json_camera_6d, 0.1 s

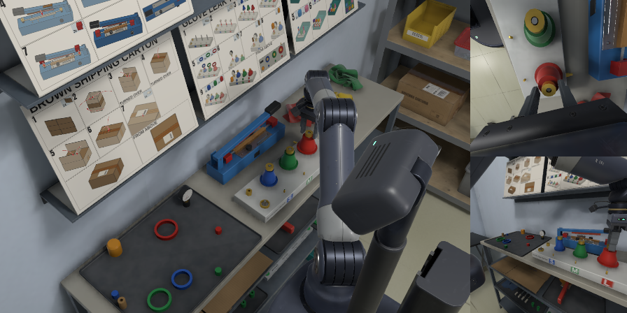R 264 -87 1707, 0 71 71, -81 -42 42, 39. Base. Camera 2114, 0 -70 -71
{"arm": {"position": [0.264, -0.087, 1.707], "rotation": [-0.590, 0.569, -0.573, -0.808, -0.417, 0.417], "gripper": 0.039}, "base": [0.000, 0.000, 0.000]}

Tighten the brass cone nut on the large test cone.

{"arm": {"position": [0.264, -0.087, 1.707], "rotation": [-0.572, 0.578, -0.582, -0.820, -0.405, 0.403], "gripper": 0.039}, "base": [0.000, 0.000, 0.000]}
